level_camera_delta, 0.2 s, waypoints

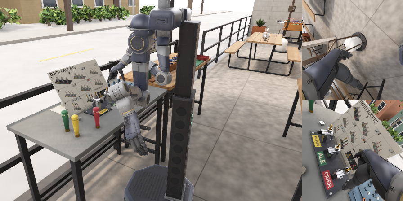R -238 541 1497, -3 100 -2, -98 -3 -18, 70, tips 15 -11 123, 15 104 124, 6 44 74, -10 40 66, -21 40 60. L -12 544 777, 68 69 24, 21 -50 84, 96, tips 15 12 123, 21 -106 124, 4 -106 125, -13 -107 122, -28 -104 102. Base. Camera 682, 1 42 91, 100 -3 0

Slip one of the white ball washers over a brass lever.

R499488510499503500477t500516499i500483497m500500500r500500499l500500500 L500500500500500500500 B500500500
